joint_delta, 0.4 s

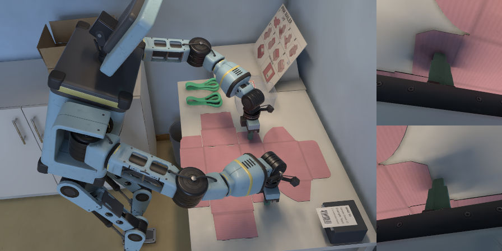R joints 93 21 -83 54 75 -78 27, 624 -196 22, 1 1 -100, 11 -99 -1, 0. L joints 101 20 -103 64 87 -69 54, 590 150 15, 1 -1 -100, 13 -99 1, 0. Torso joints 438. Base. Camera 429 -1000 1172, -7 72 -69, 100 4 -5

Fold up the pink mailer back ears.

R488495502473497514479501 L495496499493499505497501 B500500500
